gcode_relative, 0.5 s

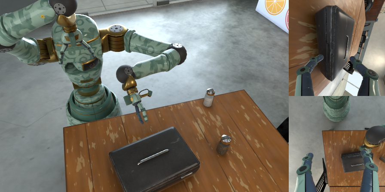R 360 -13 1070, -1 0 -100, 0 100 0, 83, tips 0 -50 96, 0 49 97. L 496 151 866, 83 11 -55, 54 7 84, 48, tips 0 29 97, 0 -29 97. Camera 979 -5 1509, -66 22 -72, 32 95 0

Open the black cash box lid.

T1 G91 G1 X-1.9 Y0.3 Z-32.8 A-0.2 B-0.4 C0.0 S83.2
T2 G91 G1 X-1.6 Y-0.5 Z-33.1 A0.0 B0.0 C0.0 S48.3
